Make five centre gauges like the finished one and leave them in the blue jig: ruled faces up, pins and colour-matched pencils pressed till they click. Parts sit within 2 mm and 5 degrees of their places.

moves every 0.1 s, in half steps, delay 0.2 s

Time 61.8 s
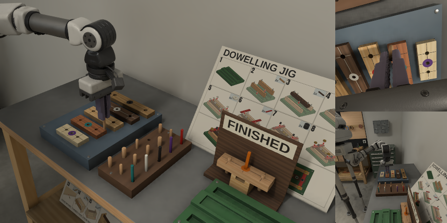C532 R459623435501600500437501422006e371571466

R418506501
R441518501e433504477
R469518500e463494483
R489510500
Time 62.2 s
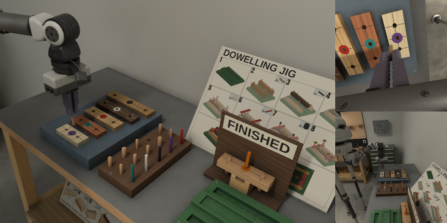C532 R439623435500600500437500422006e352573461

hold
hold
hold
R500504500
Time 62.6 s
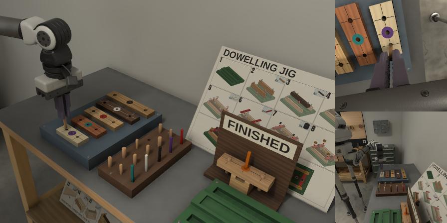C532 R437625435500600500437500422006e350572460

R501508499
R501512499
R500514500
R500522500
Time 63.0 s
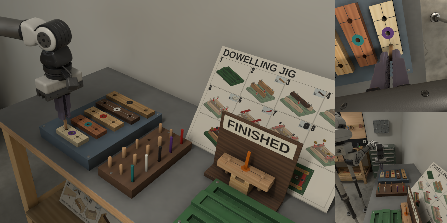C532 R437626435500600500437500422006e350573460

R500528500
R501532499
R501530499
R500524500
